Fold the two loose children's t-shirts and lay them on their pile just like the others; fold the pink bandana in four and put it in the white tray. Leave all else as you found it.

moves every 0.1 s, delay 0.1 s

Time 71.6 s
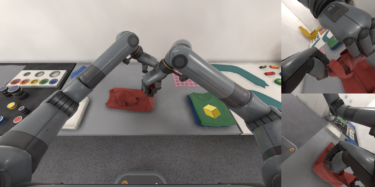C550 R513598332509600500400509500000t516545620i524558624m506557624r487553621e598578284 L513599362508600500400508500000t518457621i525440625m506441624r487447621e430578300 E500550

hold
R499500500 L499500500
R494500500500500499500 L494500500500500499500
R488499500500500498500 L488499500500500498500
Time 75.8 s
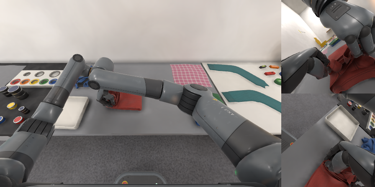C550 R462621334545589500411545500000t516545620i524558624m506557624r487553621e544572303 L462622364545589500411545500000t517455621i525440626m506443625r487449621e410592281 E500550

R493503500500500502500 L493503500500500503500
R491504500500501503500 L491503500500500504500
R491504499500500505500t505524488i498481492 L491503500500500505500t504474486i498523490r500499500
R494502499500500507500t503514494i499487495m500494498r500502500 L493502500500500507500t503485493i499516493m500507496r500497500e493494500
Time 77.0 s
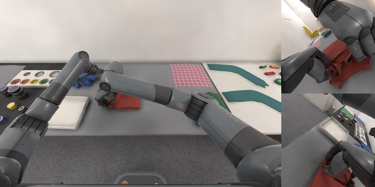C550 R456623334516599499401516500021t517528623i525565624m506565624r486565621e551580300 L456624364516599500401516500020t517472624i525435624m506435625r486435621e406587282 E500550

R489502501500500513500t500496500i500504500m500504500r500504500 L490501499500500514500t500503500i500497500m500497500
R487502502500500514500 L488501499500500514500t500504500i500496500m500496500r500496500
R487501501500500513500i500502500r500502500 L486501499500500512500
R486501500500500509500 L485501499500500509500
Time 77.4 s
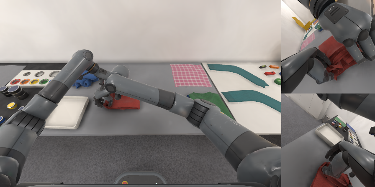C550 R451624335497600500400497500029t517524623i526569624m506569624r485569621e554585297 L451625364496600500400496500027t517475624i526431625m506431624r485431621e404584283 E500550

R485500499500500505500 L485500499500500506500
R484500499500500503500 L485500500500500503500
R485500500500500503500 L486500500500500502500
R488501500500500503500 L488500500500500502500
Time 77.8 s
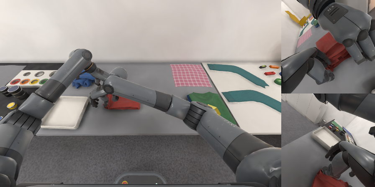C550 R445624335489599499401489500029t517524623i526570624m506570624r485570621e551587295 L445625364489599500401489500029t517476624i526430625m506430624r485430621e402583283 E500550

R492499500i500501500m500501500r500501500 L491499500500500502500i500499500r500499500
R494496500500501499500 L494496500500500500500
R495492500500501498500t500499500 L496492500500500498500t500501500m500499500
R496487500500500497500 L496488500500500497500
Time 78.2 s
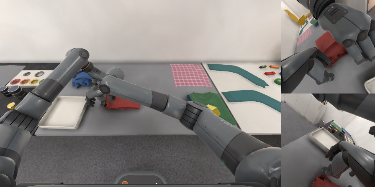C550 R440623335488599499401488501030t517524623i526570624m506570624r485571621e548587295 L440624364488599500401488500030t517476624i526430625m506430624r485429621e401582282 E500550

R497485500 L497485500500500497500
R499487500500500498500 L499486500
R500491500 L500490500500500499500
R500495500
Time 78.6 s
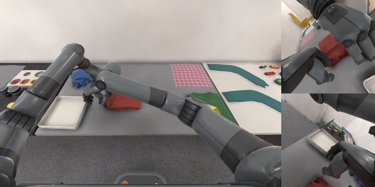C550 R439617335491600499400491501031t517523623i526571624m506571624r485571621e546584297 L439618364491600500400491500031t517477624i526429625m506429625r485429621e400580282 E500550

hold
hold
R508496499501501499500t500499500i500501500m500501500r500501500 L501498499500500499500t500501500i500499500m500499500r500499500
R517491497501503498500t500498500i500502500m500502500r500502500e517499502 L502495499500500498500t500503500i500498500m500498500r500498500
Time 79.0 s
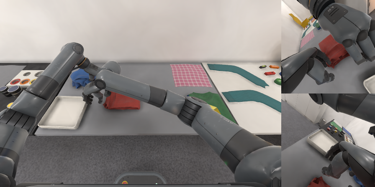C550 R440616335491600499400491501031t517523623i526571624m506571624r485571621e546583298 L439618364492600500400492500031t517477624i526429625m506429625r485429621e400580282 E500550

R527486496500505497500e525498502 L504491499500500498500t500505500i500495500m500496500r500496500
R534483497500507497500t500498500i500502500m500502500r500502500 L506489499500500497500t500502500i500498500m500498500r500498500
R538483498500507497500 L506490498500500496500t500505500i501495500m500495500r499494500
R539485498499507496500t500498500i500502500m500502500r500502500 L507493498499500496500t500502500i500498500m500498500r500498500
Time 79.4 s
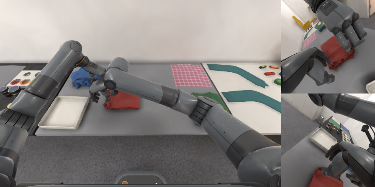C550 R452610333495600501401495509035t517521623i526573625m506573624r485573621e556583298 L441614364496600500400496500038t517481624i526426625m506426625r485426621e399580282 E500550

R539489499499508496500r500501500 L508496498499500497500t500507500i501493500m500493500r499493500
R540491500500509497500t500498500m500502500r500501500 L509498497500500498500t500502500i500499500m500499500r500499500
R541493501499511498500i500501500r500501500 L511499495t500506500i501494500m500494500r499494500
R542493503499512500500t500498500i500501500 L513499494t500502500i500499500m500499500r500499500
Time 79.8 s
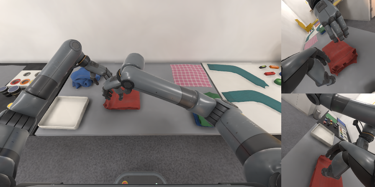C550 R470606333500600501402500522039t517519623i526574625m506575624r485575621e570584296 L445613362500600500400500500048t517485624i526421625m506421625r485421621e400580282 E500550

R544494504500512500500i500501500r500501500 L515500494t500507500i501493500m500493500r499493500
R545494505500512499500t500498500i500502500m500501500r500502500 L516500494t500502500i500499500m500499500r500499500
R545495507500513499500 L517500492t500506500i501494500m500494500r499494500
R545496508499513500500m500502500r500502500 L518500491t500502500i500498500m500498500r500498500
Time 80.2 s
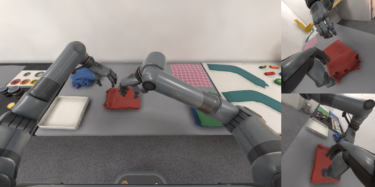C550 R486603334500600501407500537041t517518623i526576625m506576624r485576621e585585289 L450613360500600500400500500057t517490624i527416625m506416625r484416621e400582281 E500550

R544496508499512500500t500499500i500501500 L517500491t500507500i501493500m500493500r499493500
R543497508500512500500t500498500i500501500m500502500r500501500 L516500491t500503500i500498500m500497500r500498500
R543498509500513500500i500501500r500501500 L516500491t500508500i501493500m500493500r499493500
R542499510500513499500i500501500r500501500 L516500492t500503500i500497500m500497500r500497500
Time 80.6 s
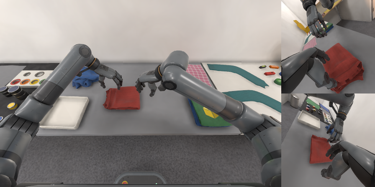C550 R508601338499600501418499557045t516516623i526577625m506578624r485578621e598584280 L459613356500600500400500500068t516496624i527411625m506411625r484411621e401584280 E500550

R542500512500514499500i500501500 L516501492t500508500i501492500m500492500r499492500
R541501514500515500500t500499500i500501500m500501500r500501500 L515503493t500503500i500496500m500496500r500496500
R541502516500516500500i500501500r500501500 L515505493t501508500i501492500m500492500r499492500
R540503519500517499500t500498500i500502500m500501500r500502500 L514507492t501504500i500497500m500496500r500496500
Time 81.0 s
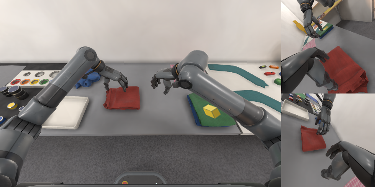C550 R527601344500600501432499573047t516515623i526578625m506579624r485579621e607583271 L466614352500600500400500500082t516503624i528404625m506404625r483404621e402586280 E500550

R539503521500517499500m500501500r500501500 L514509492t500507499i501494499m500493500r499494500
R537504522500516500500r500501500 L513511493t500503500i500498500m500497500
R530504519500513500500 L510509494t500504499i500496499m500496500r500496500
R522504514500509499500 L507506496
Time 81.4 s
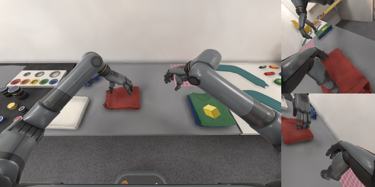C550 R543603353500600500452500588050t516514623i527580625m506580624r484580621e611581266 L472618349500600500400500500096t517510623i529397625m506397625r482397622e403589279 E500550

R511501507500505499500 L504504498
R503500502 Li500499500
L499500499
hold
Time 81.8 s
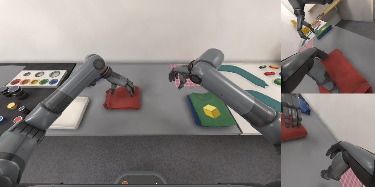C550 R548604356500600500458500591050t516514623i527580625m506580624r484580621e611581265 L473619348500600500400500500096t517511622i529396624m506396625r482396622e404590278 E500550

L500500500
L500504500
L500508500
L500510500
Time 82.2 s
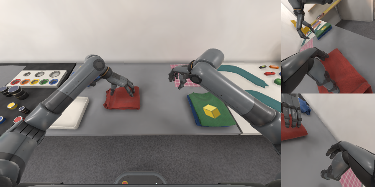C550 R548604356501600500458500591050t516514623i527580625m506580624r484580621e611581265 L473620348500600500400500500096t517511622i529396624m506396625r482396622e404590278 E500550

L500510500
L500510500
L500509500
L500506500
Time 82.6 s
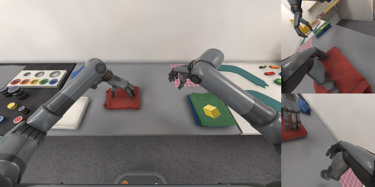C550 R548604356501600500458500591050t516514623i527580625m506580624r484580621e611581265 L473625348500600500400500500096t517511622i529396624m506395625r482396622e404591277 E500550

L500504500
hold
L501502499500499500500
L503502499500495500500
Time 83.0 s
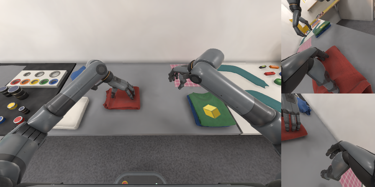C550 R548604356501600500458500591050t516514623i527580625m506580624r484580621e611581265 L473626348500600500400500500096t517511622i529396624m506395625r482396622e404592277 E500550

L505502499500491499500
L505501499501489500500
L505501499501488500500
L506502499500489500500
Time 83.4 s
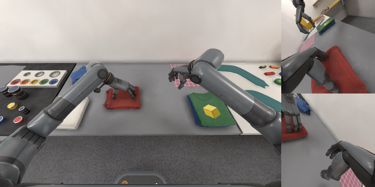C550 R548604356501600500458500591050t516514623i527580625m506580624r484580621e611581265 L475627348500600500401500486096t517511622i529396624m506395625r482395622e404593274 E500550

L506502499500489500500
L506502499500489500500m500499500
L506502499500489500500
L505502499500488500500
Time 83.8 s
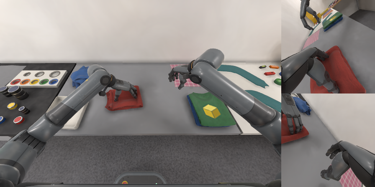C550 R548604356501600500458500591050t516514623i527580625m506580624r484580621e611581265 L478628348500600500405500470096t517511622i529396624m506395625r482395622e404596271 E500550

L505502498500488500500m500499499
L506502499500489500500
L506501499500490500500
L503501499500493500500
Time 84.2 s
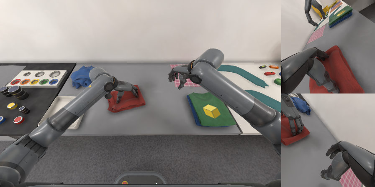C550 R548604356501600500458500591050t516514623i527580625m506580624r484580621e611581266 L480628347500600500412500453096t517511622i529396624m506395624r482395622e405599269 E500550

L501501500
hold
Lr500499499
Lm500500501
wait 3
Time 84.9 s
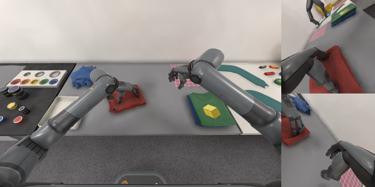C550 R548604356501600500458500591050t516514623i527580625m506580624r484580621e611581266 L481628347500600500414500450096t517511622i529396624m506395625r482394621e406599268 E500550

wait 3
L500501500500499500500
L501501500500496500500
L502501500500493501500m500500499
L502501500500490501500
L502502500500488500500
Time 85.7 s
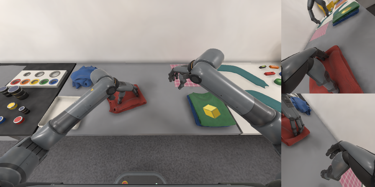C550 R548604356501600500458500591050t516514623i527580625m506580624r484580621e611581266 L481629347500600500416500445096t517511622i529396624m506395625r482394621e406600267 E500550

L502502500500487500500
L502501499500486500500r500501501
L502501499499485500500m500500501
L503502500499485500500t501499500
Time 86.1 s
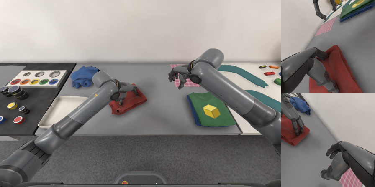C550 R548604356501600500458500591050t516514623i527580625m506580624r484580621e611581266 L482629347500600501429500430096t517511622i529396624m506395624r482394621e408603265 E500550

L503502500500484500500m500501501
L503502500500483500500
L503502500500483500500
L503502500500483501500
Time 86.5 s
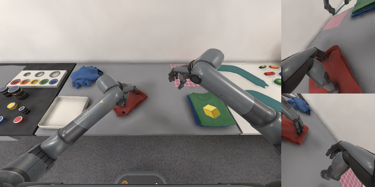C550 R548604356501600500458500591050t516514623i527580625m506580624r484580621e611581266 L483629347500600500447500415096t517510622i529396624m506395625r482395621e412607263 E500550

L503502500499483501500
L503503500499484500500r500501500
L503503500500484500500t500501500
L502502500500484501500
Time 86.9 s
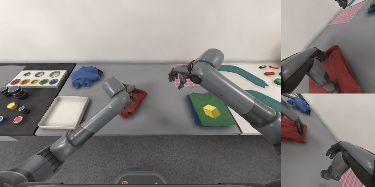C550 R548604356501600500458500591050t516514623i527580625m506580624r484580621e611581266 L485629347500600500470501405096t517511622i529396624m506395625r482395621e418610262 E500550

L502502500499485501500
L502503500499486500500r500500499
L502503500499487500500t500499499m500501500
L502502499499488500500
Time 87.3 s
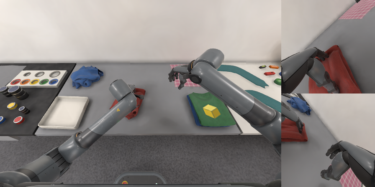C550 R548604356501600500458500591050t516514623i527580625m506580624r484580621e611581266 L486629347500600501492501400096t517512622i529396624m506395625r482395621e424612262 E500550

L502502500499490500500
L501503500499492500500t501498500
L501502500t501496501r500500501
Lt501495502i500499500
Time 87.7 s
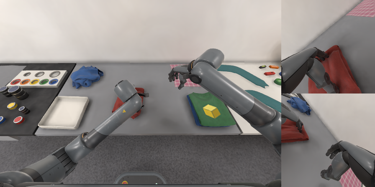C550 R548604356501600500458500591050t516514623i527580625m506580624r484580621e611581266 L487629347500600501507501400096t517511621i529396624m506395624r482395620e428613262 E500550

Lt501495502
Lt501497501
R500500500
Lt500500499
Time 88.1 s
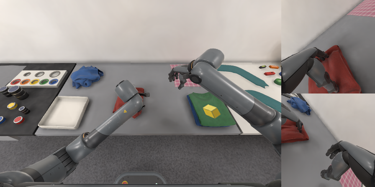C550 R548604356501600500458500591050t516514623i527580625m506580624r484580621e611581266 L487629347500600501508501400094t518506623i529396624m506394624r482395621e429613262 E500550

hold
Lt500499500m500502501
Lt500499501
Lt500499501
hold
Lm500502500
hold
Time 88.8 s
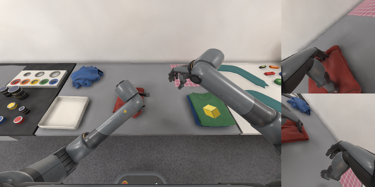C550 R548604356501600500458500591050t516514623i527580625m506580624r484580621e611581266 L487629347500600501508501400095t518507623i529396624m506395625r482395621e429613262 E500550

hold
hold
hold
Li500498499
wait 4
Li500496499
hold
hold
Li500498499
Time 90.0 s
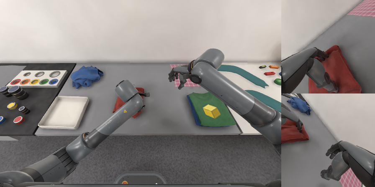C550 R548604356501600500458500591050t516514623i527580625m506580624r484580621e611581266 L487629347500600501508501400095t518507623i529395624m506395624r482395621e429613262 E500550

hold
Li500499500
Li500500501
Li500501501r500501500
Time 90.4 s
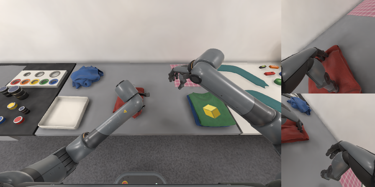C550 R548604356501600500458500591050t516514623i527580625m506580624r484580621e611581266 L487629347500600501508501400096t518507623i529393623m506395624r482395621e429613262 E500550

Li500502501
Li500502501
hold
hold
Li500502501
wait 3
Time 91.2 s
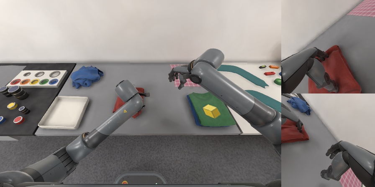C550 R548604356501600500458500591050t516514623i527580625m506580624r484580621e611581266 L487629347500600501508501400094t518507623i529396624m506395624r482395621e429613262 E500550

Lr500499500
Lm500501501
Lt500498500i500501500m500503501r500502500
R495501502 L499495500
R489502504t501501500r500499500 L499487500499501501500t499498501i500501500m500503500
R481504506i500499500m500499500 L498481501499503501500t499501501i500499499m500504500r500503500
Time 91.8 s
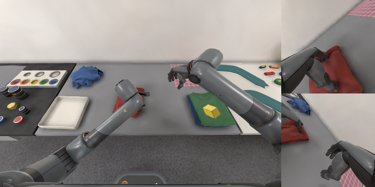C550 R546604356500600500458500591050t516514623i527580625m506580624r484580621e610581266 L487627347500600500508500400089t518505623i528401626m506397625r482397621e429613263 E500550

R476505507500500501500 L497478502499504500500t499499501i500498499m500501500
R473504507 L494481504499506500500i500500499m500504500r500505500
R473504507500501500500 L491486507499508500500t500496500i500499499m500504500r500505500
R473505507 L488490509500509500500t500497499i500498498r500505500
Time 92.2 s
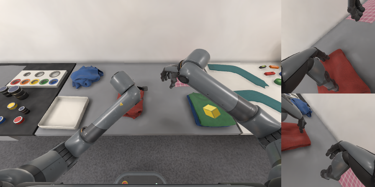C550 R536606359500600500458500591048t517514623i526579625m506579624r485579621e605584272 L485619348499600499500499400085t517504624i528405627m506401625r483401621e429611266 E500550

R473505507501501500500t500501500 L486491511500509500500t500497500i500499498m500504500r500505500
R472505507501501500500 L484492512500509500500t500497500i500503498m500504500r500505500
R473505506500501500500 L484494513500509500500t500495500i500496499m500504500r500505500
R474505505500501500500 L485496513500509499500t500496500i501491499m500504500r500505500
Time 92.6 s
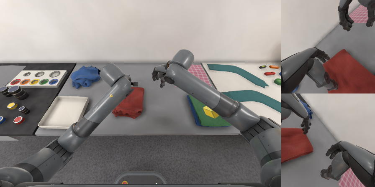C550 R524608362500600500459500591048t517515623i526579625m506579624r485579621e597586279 L479616353499600499487499401077t517500624i528408626m506406625r483407621e424609268 E500550

R475505505 L487497513500509499500t500496500m500504500r500505500
R477506504501501500500i500499500 L489499512500507500500t500496500m500504500r500505500
R478507503 L492500512500506500500m500505500r500505500
R479507503500501500500 L493501511500506500500t500497500m500505500r500505500
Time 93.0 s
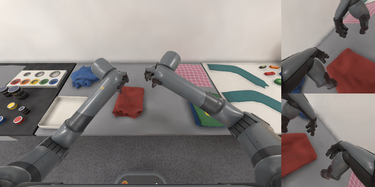C550 R513611364500600500461500592047t517515623i526579625m506579624r485579621e589588284 L473615359500600499475499403074t517495624i529398625m506410625r484413621e420606270 E500550

R479508503r500499500 L493502511501505500500t500495500m500505500r500505500
R480508502m500499500 L494503510501505500500t500497500m500505500r500505500
R481508501501501501500 L496504510500505500500t500495500m500505500r500505500
R485508500 L498504509500505500500m500505500
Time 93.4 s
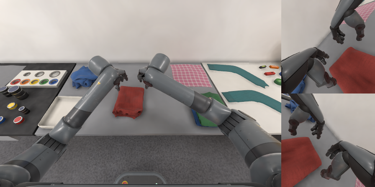C550 R505614366500600500462500592047t517515623i526578625m506578624r485578621e582589287 L471616363500600499467499406067t517491624i529398625m506417625r484419621e419604272 E500550

R490505501 L499503506500503500500m500505500
R495502500500500500500 L499502503t500497500
Lt500497500
R500500500
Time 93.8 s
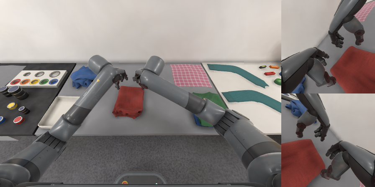C550 R501616366500600500462500593047t517515623i526578625m506578624r485578621e579590288 L470617366500600499463499407061t517487624i529398625m506422625r485422621e418603273 E500550

Li500502500m500501499r499494500
Lt500488499i499508502m500504499r500495500
Lt500499500i500504500m500499500r500501500
L500500500500501500500i500505499
Li500503498m500498500
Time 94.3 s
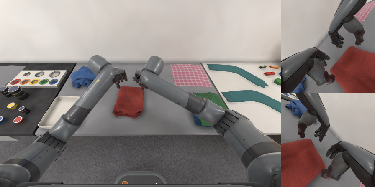C550 R500616366500600500462499593047t517515623i526578625m506578624r485578621e579590288 L470617366500600499463499407048t517480624i528406627m506424624r484418621e418603273 E500550

hold
Li500504499
Li499509499
Li499510499
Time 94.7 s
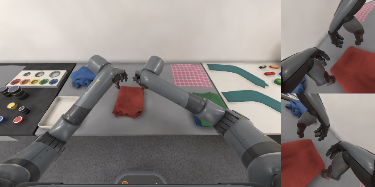C550 R501616366500600500462499593047t517515623i526578625m506578624r485578621e579590288 L470617366500600499462499407051t517484624i527410625m506422624r485422621e418603273 E500550

Lt500498500i500501500
R500501500r500499500 L500501500500500499500t499500500i500500501
R499503500500502503500t500507500i500497500m500498500 L501503501500499497500t500499500i500505500m500501500r500501500
R498506501499504506500t500503500m500497500r500497500 L502505503500499494500t500493499m500502500r500504500
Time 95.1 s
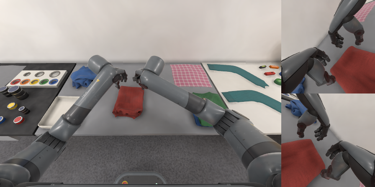C550 R501616366500600500462499593047t517515623i526578625m506578624r485578621e579590288 L470617366500600499462499407048t517484624i527416625m506422624r485422621e418603273 E500550

R496509502499506508500t500507500i500496500m500498500r500497500 L502508505501500491500t500500499i500499499m500500501r500501500
R496510503499507509500t500499500i500499500r500499500 L502510506501500490500t500497500i500501500m500504500r500504500
R496509502499506508500t500502500i500499500m500499500r500497500 L502509505500499491500i500505500
R497506501500504506500t501512498i499492499m500495499 L502506504500499494500i500505500
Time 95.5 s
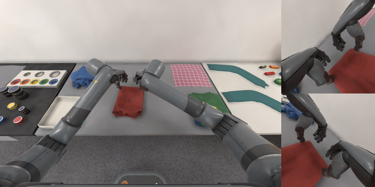C550 R499620367489599499470497595038t517521623i526575625m506576624r485575621e578594285 L471620368512599500463504407043t517481623i527420624m506424625r485424621e419605271 E500550

R499503500500502503500t500501500i500498500m500498500 Li500505500
R500501500500501501500 Lt500493499m500502500r500505500
Rt499494501 Lt499500500i500501500m500500501r500502500
Lt500501500i500501500m500499500r500499500
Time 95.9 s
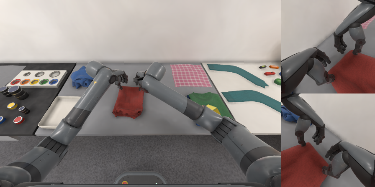C550 R498622367483599500474496597032t517524623i526572624m506573624r485573621e577596284 L472622369517599500464506407035t517479624i526426625m506427624r485427621e420606270 E500550

Lm500499500
hold
hold
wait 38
R500502500 L500502500
